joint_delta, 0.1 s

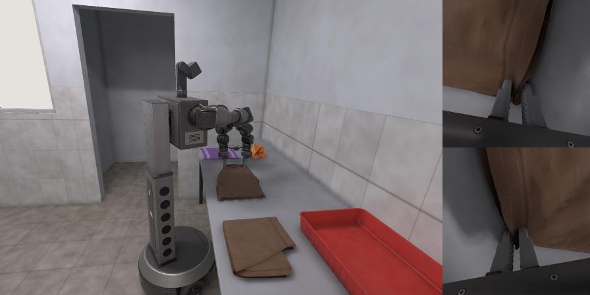R joints 88 -14 -122 94 -68 -2 43, 396 6 17, 3 -16 -99, -42 -90 14, 10. L joints 86 -16 -126 52 -55 26 -40, 535 -59 17, -14 -10 -99, 41 90 -15, 16. Torso joints 762. Base. Camera -477 -1204 638, 54 79 -30, 83 -55 4

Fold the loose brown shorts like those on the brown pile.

R496505497498504503493495 L496486490481496509498492 B500500500
